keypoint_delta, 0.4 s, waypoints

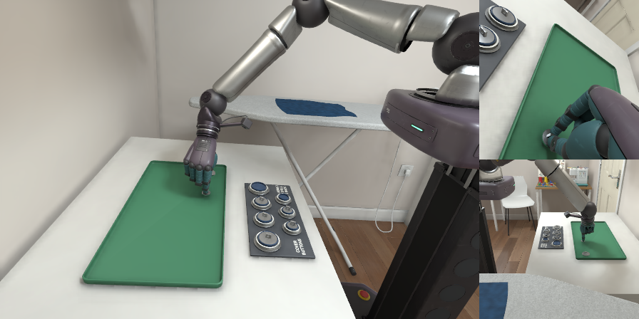R -59 403 633, 0 100 0, -15 0 -99, 0, tips 15 41 124, 17 55 126, 7 44 67, -10 40 59, -21 40 54. Camera 433, 4 44 90, 100 -8 0

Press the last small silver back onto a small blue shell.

R558461499503500500497500501t501509497i501490497m500500497r500501498l500501498
